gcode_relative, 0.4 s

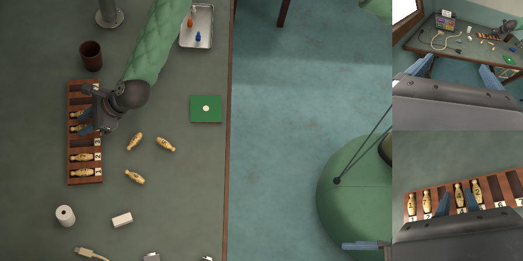R 760 -803 37, 49 -48 -72, -70 -71 0, 34. L 700 -48 207, 52 -78 -35, -83 -55 0, 110. Camera 1127 -170 1351, -37 -26 -89, -63 77 4

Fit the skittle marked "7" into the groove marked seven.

T1 G91 G1 X28.7 Y30.3 Z29.6
T2 G91 G1 X-0.4 Y0.7 Z0.4
